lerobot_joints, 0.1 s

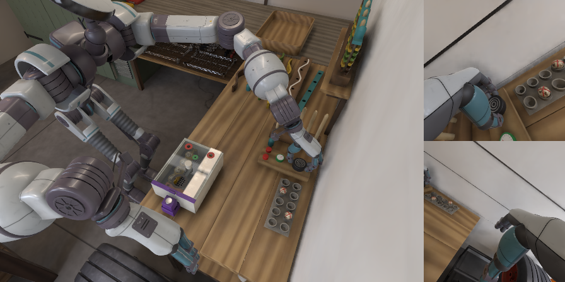R joints 134 74 -83 100 -100 74 -154, 750 -484 284, -1 0 -100, 100 0 -1, 119, tips 21 -14 152, 30 130 154, 6 130 155. L joints 127 22 -105 69 68 -55 57, 988 55 56, 0 0 -100, -100 1 0, 47, tips 21 -23 153, 34 -90 155, 9 -91 154. Torso joints 352. Base. Camera 930 -586 880, -29 56 -78, 90 44 -2
{"right_j1.pos": 134.3, "right_j2.pos": 74.4, "right_j3.pos": -83.0, "right_j4.pos": 100.1, "right_j5.pos": -99.9, "right_j6.pos": 74.5, "right_j7.pos": -153.6, "right_grip.pos": 100, "right_thumb_x.pos": 21.3, "right_thumb_y.pos": -13.6, "right_thumb_z.pos": 151.9, "right_index_x.pos": 29.9, "right_index_y.pos": 129.6, "right_index_z.pos": 153.6, "right_middle_x.pos": 5.8, "right_middle_y.pos": 130.3, "right_middle_z.pos": 154.5, "left_j1.pos": 127.0, "left_j2.pos": 22.2, "left_j3.pos": -105.3, "left_j4.pos": 68.8, "left_j5.pos": 67.6, "left_j6.pos": -54.9, "left_j7.pos": 57.1, "left_grip.pos": 40, "left_thumb_x.pos": 21.5, "left_thumb_y.pos": -23.1, "left_thumb_z.pos": 153.5, "left_index_x.pos": 33.9, "left_index_y.pos": -90.3, "left_index_z.pos": 155.0, "left_middle_x.pos": 9.4, "left_middle_y.pos": -90.7, "left_middle_z.pos": 154.4, "t1.pos": 351.8, "forward.pos": 0.0, "left.pos": 0.0, "turn_left.pos": 0.0}

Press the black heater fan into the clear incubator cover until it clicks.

{"right_j1.pos": 134.3, "right_j2.pos": 74.5, "right_j3.pos": -83.0, "right_j4.pos": 100.1, "right_j5.pos": -99.9, "right_j6.pos": 74.5, "right_j7.pos": -153.6, "right_grip.pos": 100, "right_thumb_x.pos": 21.2, "right_thumb_y.pos": -13.5, "right_thumb_z.pos": 151.9, "right_index_x.pos": 30.0, "right_index_y.pos": 129.5, "right_index_z.pos": 153.6, "right_middle_x.pos": 5.7, "right_middle_y.pos": 130.2, "right_middle_z.pos": 154.5, "left_j1.pos": 127.0, "left_j2.pos": 22.2, "left_j3.pos": -105.3, "left_j4.pos": 68.8, "left_j5.pos": 67.6, "left_j6.pos": -54.9, "left_j7.pos": 57.1, "left_grip.pos": 24, "left_thumb_x.pos": 25.5, "left_thumb_y.pos": -65.1, "left_thumb_z.pos": 139.5, "left_index_x.pos": 31.9, "left_index_y.pos": -69.3, "left_index_z.pos": 149.0, "left_middle_x.pos": 8.4, "left_middle_y.pos": -71.7, "left_middle_z.pos": 147.4, "t1.pos": 351.7, "forward.pos": -0.1, "left.pos": -0.1, "turn_left.pos": 0.0}
